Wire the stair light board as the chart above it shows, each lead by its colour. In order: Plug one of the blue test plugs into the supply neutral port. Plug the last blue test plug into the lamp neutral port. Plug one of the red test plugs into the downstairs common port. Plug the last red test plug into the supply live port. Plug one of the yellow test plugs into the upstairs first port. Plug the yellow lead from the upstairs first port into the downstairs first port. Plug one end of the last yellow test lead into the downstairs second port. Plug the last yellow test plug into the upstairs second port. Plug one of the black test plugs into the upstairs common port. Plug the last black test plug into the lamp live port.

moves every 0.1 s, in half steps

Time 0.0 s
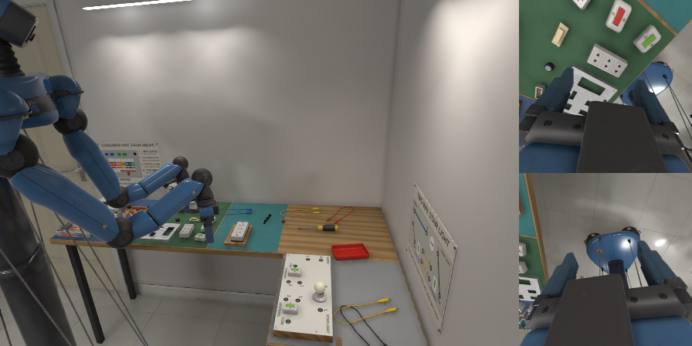C521 R443663518500600500519500402094e382628472 L398682619500600500519500402094e340639565

L500500500500500500460
R499496497501500498500 L502496497499494497460
R499492494503498495500 L508488491498486492460
R496490491502496492500 L513482487496480488500
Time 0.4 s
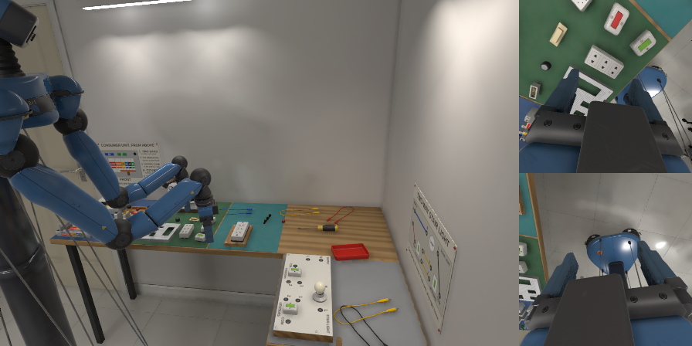C521 R443662517503600501520501402094e381629471 L399681618504600499526498404071e340639565

R497486486504496490500 L517478484495474485460
R495482485504496490500 L519476481496470483460
R496480483505494489500 L521474478494470482500
R494480482505494489500 L523472479494470482500
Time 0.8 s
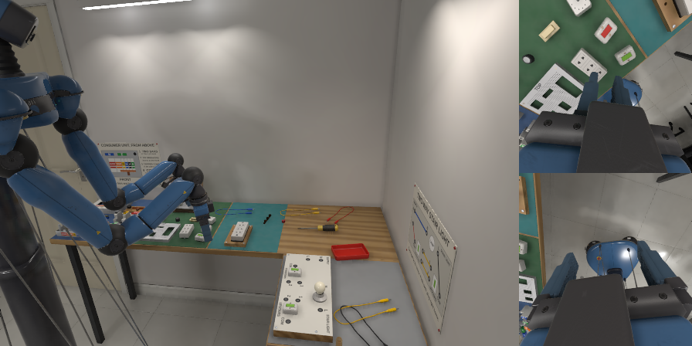C521 R442658514511599505524502403094e377632468 L404675613517599498547490412024e338640563

R494480482505496489500 L523472479494468482500
R493480484505496489500 L523472479493468481500
R492478483504494490500 L524472477494470480500
R493478481504494490500 L524470477494470480500
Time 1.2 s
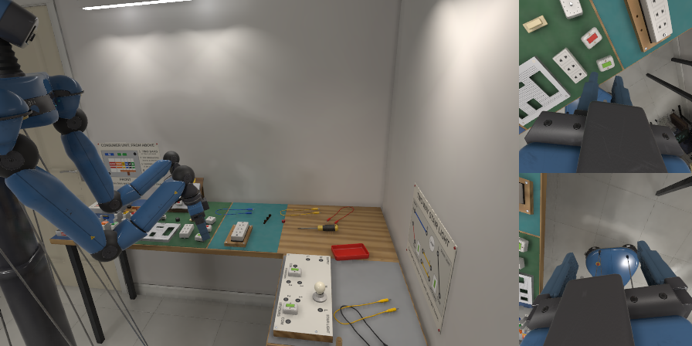C521 R440653510518598509528503404094e373634464 L409669608532595499564478426024e335641559

R493476481505496489500 L524470477493470481500
R491476480505496489500 L525470478493470481500
R494476480504494490500 L524470477493470481500
R494478480502494489500 L525468475494470480500
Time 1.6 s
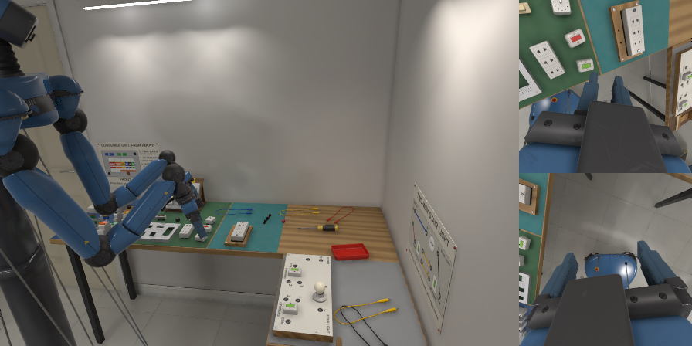C521 R439648506526596513533504406094e369636461 L414662603545589503575464445024e331642556

R494476480502496489500 L526468476494470480500
R491476480504496490500 L526468476491472480500
R491474480505494489500 L524466477489472479500
R491474480505494489500 L524466477489472479500
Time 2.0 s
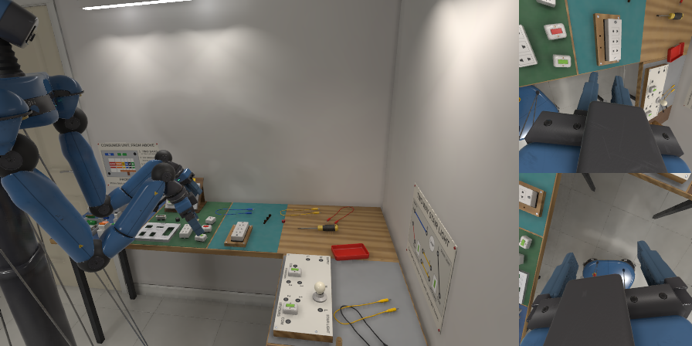C521 R437642501534593517537504407094e366638458 L420655598557582509579449465024e328642552

R493476481504496490500 L524468477489472479500
R493476481502496489500 L523470479488470481500
R493476481502496489500 L524470480488472481500
R493476481504496490500 L523468481487472480500
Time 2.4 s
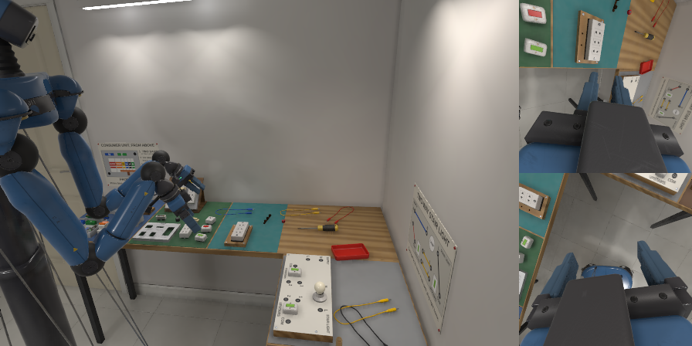C521 R435637497540589520540503408094e362639455 L425648593566574516575435488024e325642550

R494478482505494489500 L520472482487472480500
R494478482503494488500 L519472484487474480500
R492478483502496489500 L519472484487474480500
R492480486502496489500 L519472484487476480500
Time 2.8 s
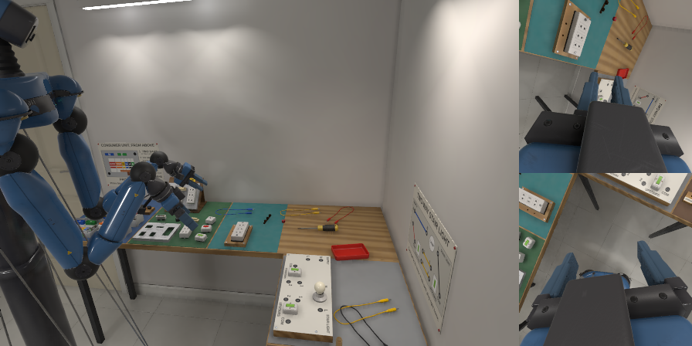C521 R433632493547585524544501410094e359640452 L430642590572565523565425510024e323643549

R494482487504496490500 L516474486488480481500
R496484488502498492500 L512480488491484485500
R496488491501498494500 L510486492493488489500
R499494494 L506490494495494492500
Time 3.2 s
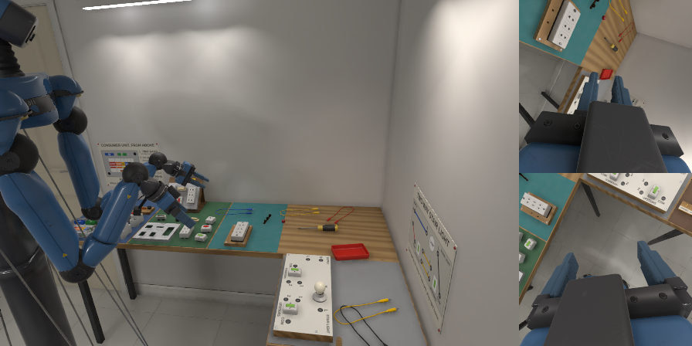C521 R433629491551582527546500411094e356641450 L433638587576559527555419522024e322643548

L501496498498498496500
R500498500 L500498500
hold
hold
B501500500
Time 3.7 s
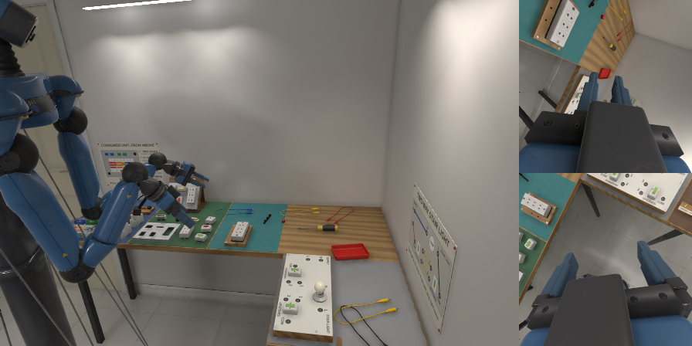C521 R433629491551582526546500411094e357641450 L433637587577558527554419523024e322643548

B504500499
B508500498
B511500497
B515501497
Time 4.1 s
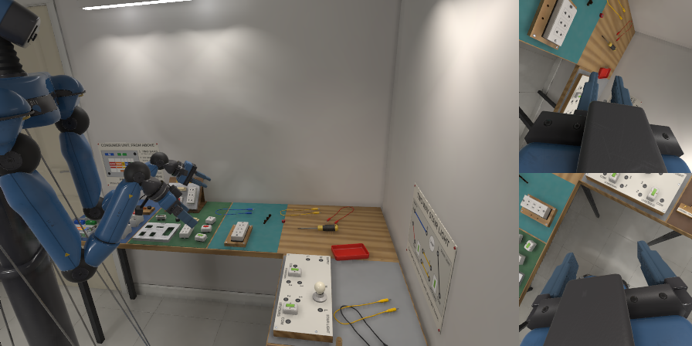C521 R435629491551582526545500411094e359641450 L436637587577558526554419522024e325643549

B519501496
B522501495
B524500494
B527501493
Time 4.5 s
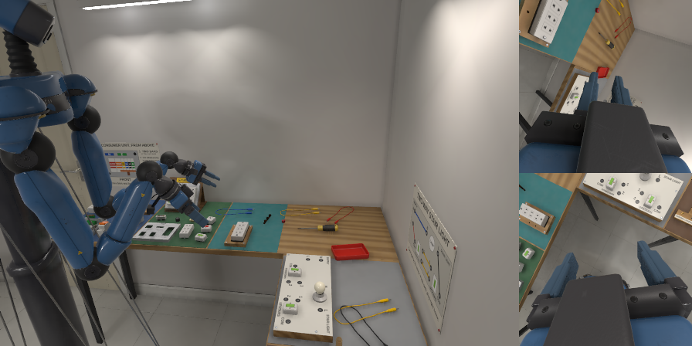C521 R445629491552582525544500410094e368641452 L447637588577558525554419522024e335643551

B530501493
B533501492
B535500492
B536501491
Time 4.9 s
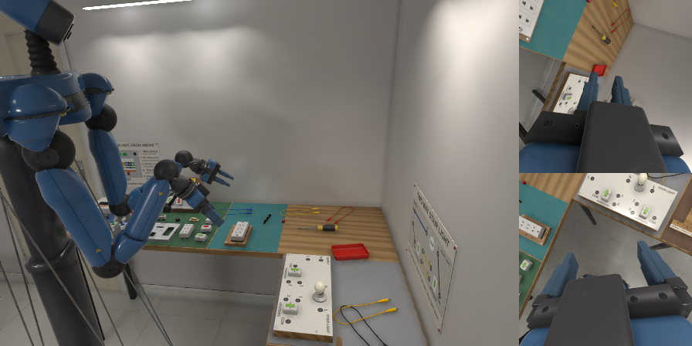C521 R459629491552582524542500409094e381641453 L463637587578558523555419520024e351643553

B537501491
R500500500 B538501491
B539501491
B540501490
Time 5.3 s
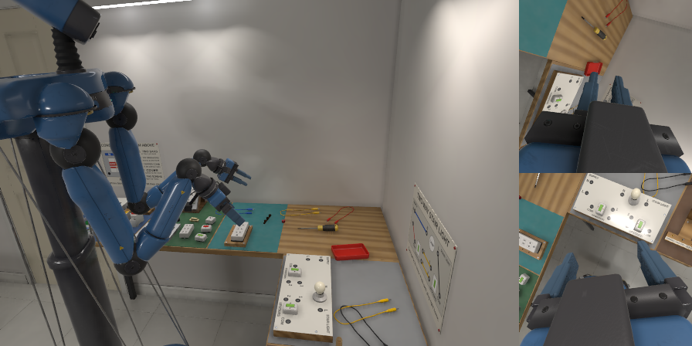C521 R475629491553582523539500408094e397641455 L482637587578558521555419519024e369643556

B540501490
B540501491
B539501491
B538501491
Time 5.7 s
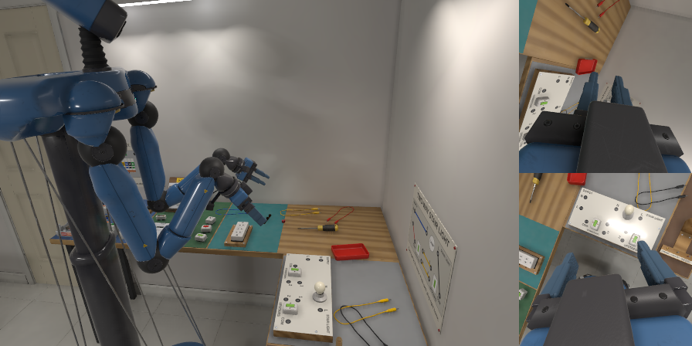C521 R493629490553582521536500407094e413641456 L503638585579558519556419517024e389643558

B536501491
B535501492
B533501492
B531501493
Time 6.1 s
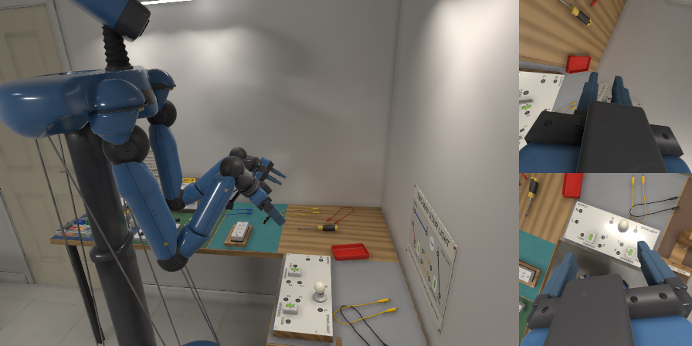C521 R508629488554582520534500406094e427641457 L521637584579558517556419516024e406643559

B527501493
B525501494
B522500495
B519500496
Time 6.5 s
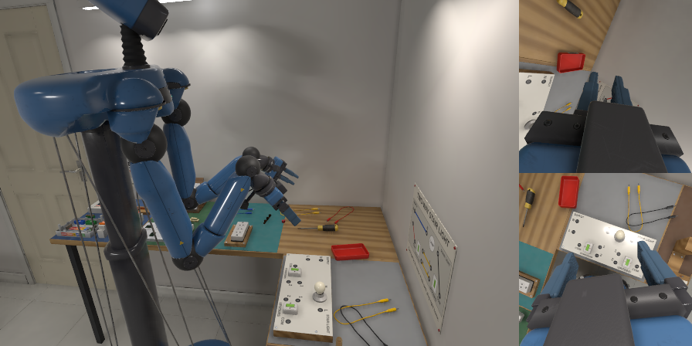C521 R520629487554582519532500405094e438641458 L534638582580558515557419515024e418643560

B516500496
B512501497
B508501498
B505500499
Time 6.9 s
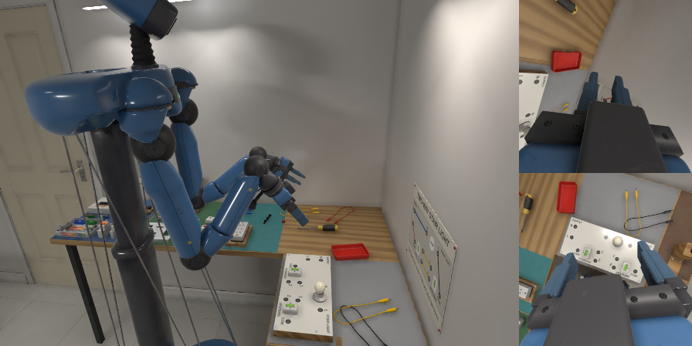C521 R525629486554582518531500405094e443641458 L540638581580559514557419514024e424643560

hold
hold
hold
hold
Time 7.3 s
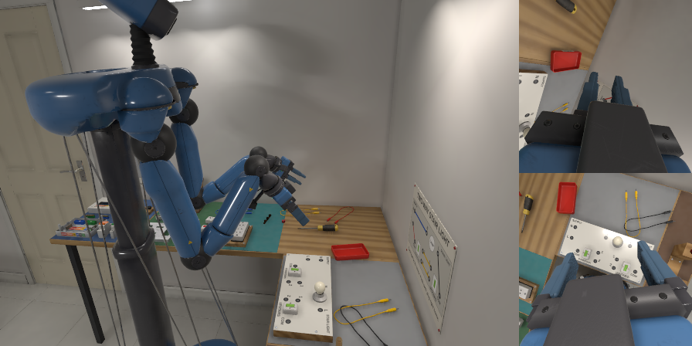C521 R525629486555582518531500405094e444641458 L540637581580558514557419514024e425643560

hold
hold
R500502500 L500502500
R500510500e500510500 L500508500e500510500
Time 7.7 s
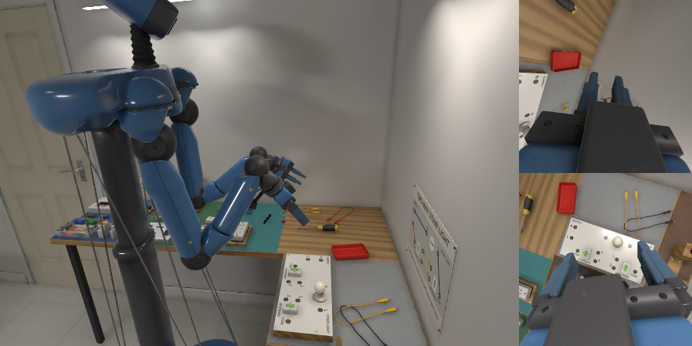C521 R525629486555582518531500405094e443641457 L540638581580558514557419514024e425643560

R498520499e502522501 L498520499e502522501
R498532499e502534501 L500532500e500534500
R500542500e496540498 L500544500e498540499
R502552501e491544496 L500554500e494542500
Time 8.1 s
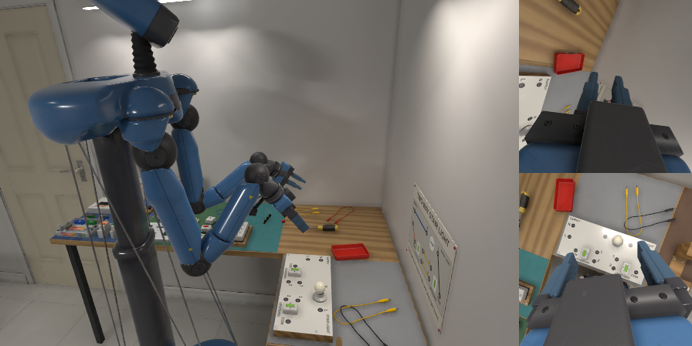C521 R525636486555582518531500405094e443648457 L540645581580558514557419514024e424649560

R500548500e494542498 L500548500e496542498
R498540499e500540500 L500538500e502540501
R500538500e502540501 L500536500e502540501
R500538500e502540501 L500538500e500540500
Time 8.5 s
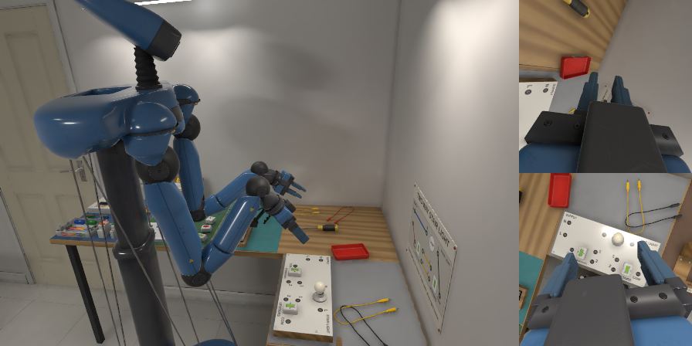C521 R525647486555582518531500405094e442657457 L540655581580558514557419514024e424658560

R500538500e500540500 L500540500e500540500
R500538500e500540500 L500540500e500540500
R500542500e498540499 L500540500e500540500
R500540500e500540500 L500538500e500540500
